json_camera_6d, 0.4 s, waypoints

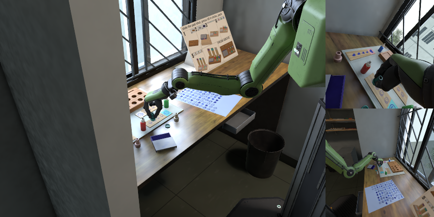R -44 27 1276, -4 82 57, -95 -20 22, 5, tips 14 35 124, 24 55 126, 6 55 125, -10 43 56. Base. Camera 1552, -2 -82 -57
{"arm": {"position": [-0.044, 0.027, 1.276], "rotation": [-0.298, 0.534, -0.791, -0.954, -0.204, 0.222], "gripper": 0.005, "thumb": [0.014, 0.035, 0.124], "index": [0.024, 0.055, 0.126], "middle": [0.006, 0.055, 0.125], "ring": [-0.010, 0.043, 0.056]}, "base": [0.000, 0.000, 0.000]}

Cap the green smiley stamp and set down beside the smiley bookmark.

{"arm": {"position": [0.011, 0.029, 1.266], "rotation": [-0.289, 0.534, -0.794, -0.956, -0.198, 0.215], "gripper": 0.000, "thumb": [0.017, 0.047, 0.120], "index": [0.022, 0.046, 0.123], "middle": [0.006, 0.050, 0.122], "ring": [-0.010, 0.042, 0.056]}, "base": [0.000, 0.000, 0.000]}
